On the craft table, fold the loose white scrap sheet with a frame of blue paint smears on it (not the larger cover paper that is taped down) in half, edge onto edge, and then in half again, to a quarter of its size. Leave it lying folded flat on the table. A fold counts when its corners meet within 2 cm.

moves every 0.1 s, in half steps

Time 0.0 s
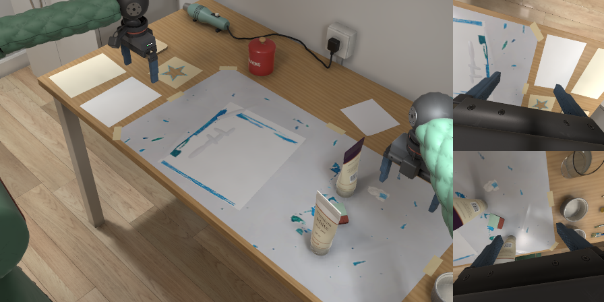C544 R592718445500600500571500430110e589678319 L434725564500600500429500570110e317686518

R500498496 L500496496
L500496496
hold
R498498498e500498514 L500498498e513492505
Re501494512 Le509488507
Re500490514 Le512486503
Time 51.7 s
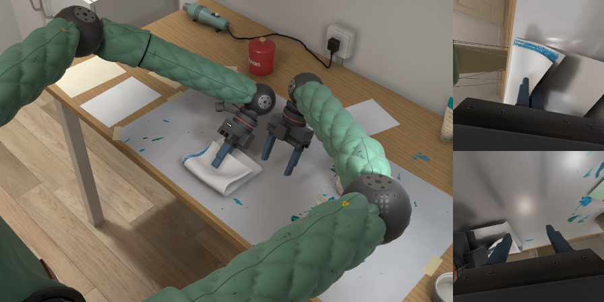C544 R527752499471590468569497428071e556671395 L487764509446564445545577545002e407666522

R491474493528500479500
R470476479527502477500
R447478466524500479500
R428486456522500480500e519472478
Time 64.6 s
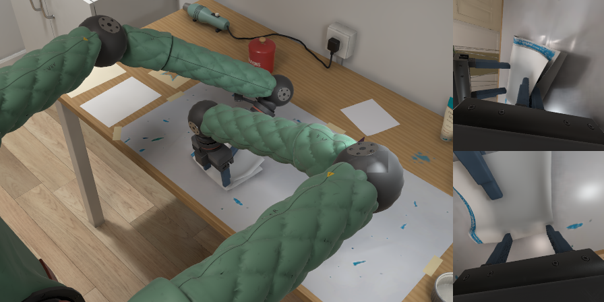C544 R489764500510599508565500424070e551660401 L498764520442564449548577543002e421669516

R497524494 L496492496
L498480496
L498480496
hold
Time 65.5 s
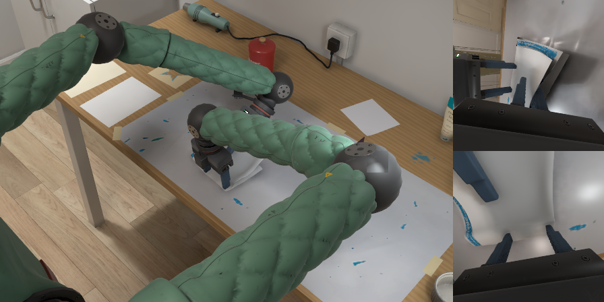C544 R488766500510599509566500424070e551660401 L498761520442565450548576543017e420667517

hold
L506490505
L517476514e542508482
L526468519e549502477
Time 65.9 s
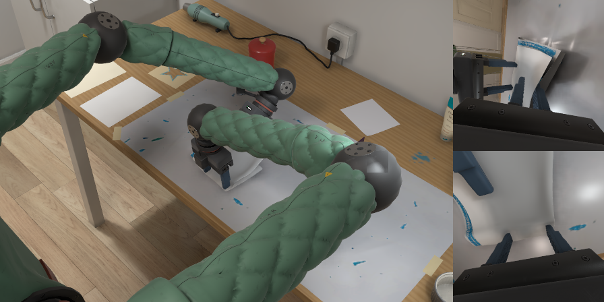C544 R488766500510599509566500424070e551660401 L500758522443564449548576543017e421666516

L526468519
L519464526
L516450538
R499502494 L495446546504498496500
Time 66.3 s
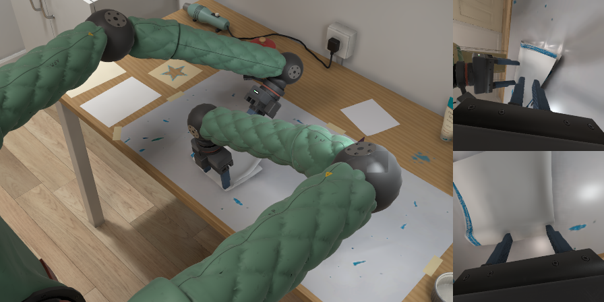C544 R488766500510599509566500425070e551660402 L504750530443565450548576543017e426664514

R499480494 L465452544511496487500e464468520
R497450494 L441458546516496482500e430454533
R493422491 L435460541516496482500
R486410476e513460487 L433460541516496484500
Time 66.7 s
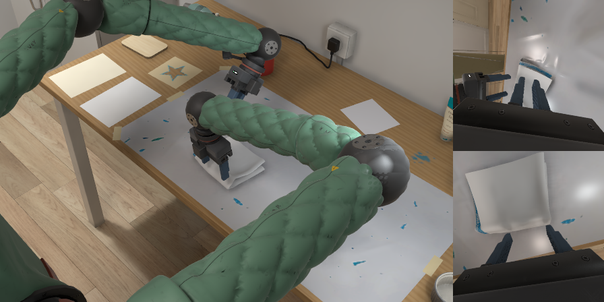C544 R488756499510599508565500424070e553655400 L494743539452575455555566552017e409652522

R477418451 L433460541516496486500
R469434434 L435464539516496486500
R464444428e512472483 L435466541514496485500e428484514
R470458444e507478489 L450470533509498489500e451486507
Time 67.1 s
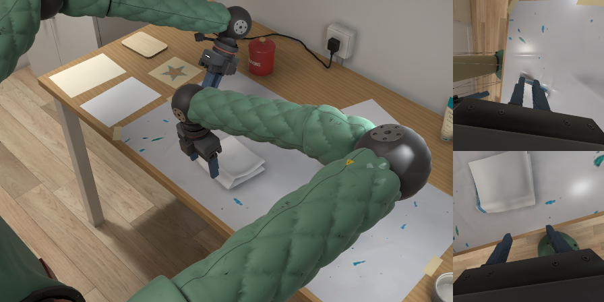C544 R481740485510599509565500424070e557645395 L478734549464586463560552561017e387644527

R485478472 L474484515505498494500
R497496492
hold
hold
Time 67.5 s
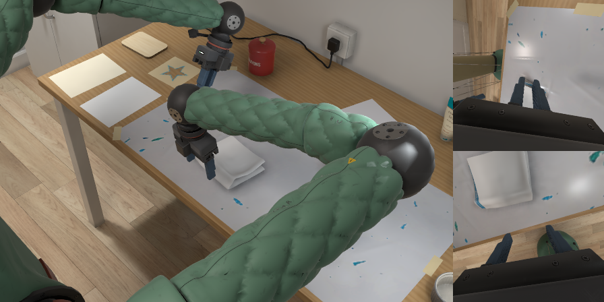C544 R480739484509599508566500424070e558643394 L476734551465587464561550562017e383643527

L498496496
hold
R496496496 L496494496
R498496496 L498494496
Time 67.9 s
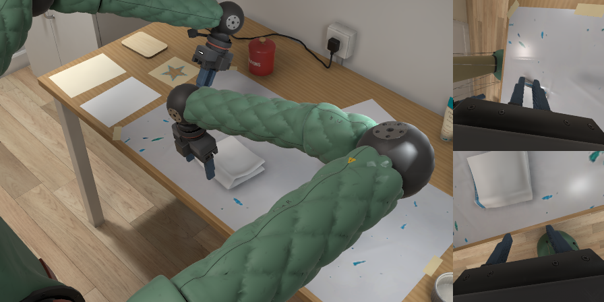C544 R479739483510599508566500424070e558643394 L476733550465587464561550562017e382643527

hold
L500496496
hold
L494498495500500498540
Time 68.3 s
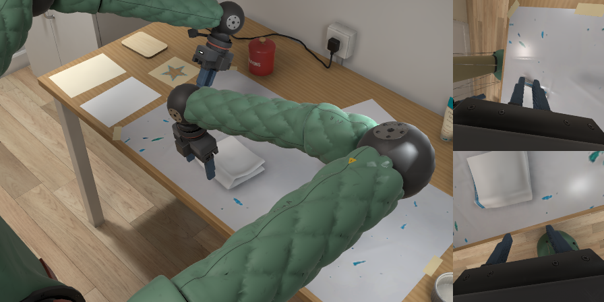C544 R479739483509599508565500424070e558643394 L476733550465586464561550561017e382642527

L473498493500498484540
L449500488497496470540
L435500487496494463540
R498496498 L435500485494494463540e392524498
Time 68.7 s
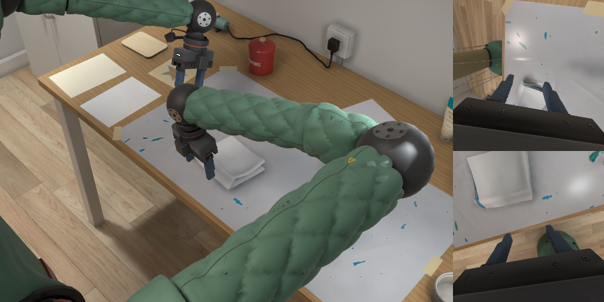C544 R479739483510599508565500424070e558642394 L465734548486591462569537563070e362644528

R500498498 L437498485494494463540e392524492
L441498486494496463530e395528487
L441500486496494463500e395532481
L443498488496494465500e406524478
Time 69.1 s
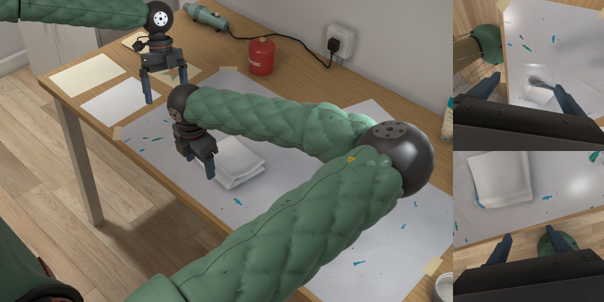C544 R479739483509599508565500424070e558642394 L452735546512590459574520564110e334648524

R500498496 L465496492496496477500e449520486
L488494497
hold
L500498496
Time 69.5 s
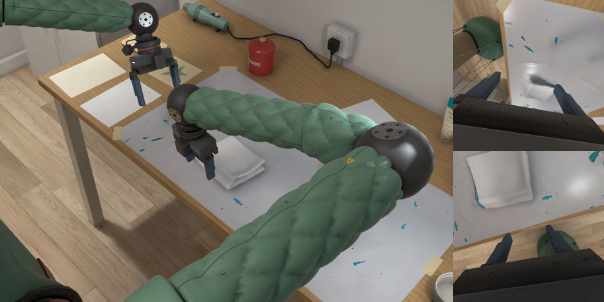C544 R479739483509599508566500424070e558643393 L449734545519589458574515565110e326650522

L498496496
hold
R498496498
R498496498 L500496498
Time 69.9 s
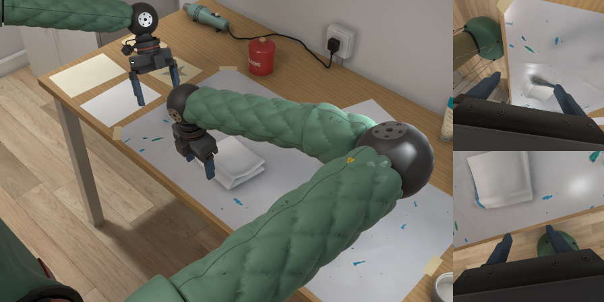C544 R479739484510599508565500424070e558643393 L449734545519589457574515565110e325650521

hold
hold
hold
hold
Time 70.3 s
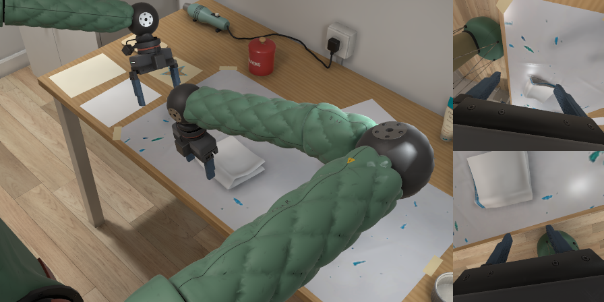C544 R479739484509599508565500424070e558643393 L449734545519589457575515565110e325650521

hold
hold
hold
hold
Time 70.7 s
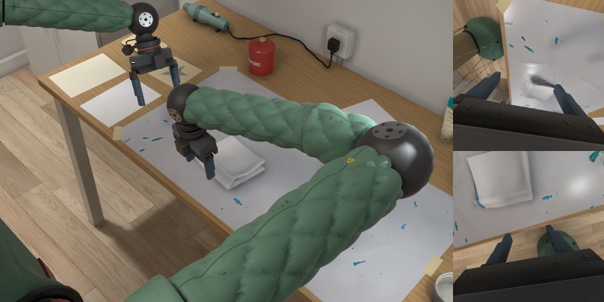C544 R479739484509599508565500424070e558643393 L449734545519589457575515565110e325650521

done
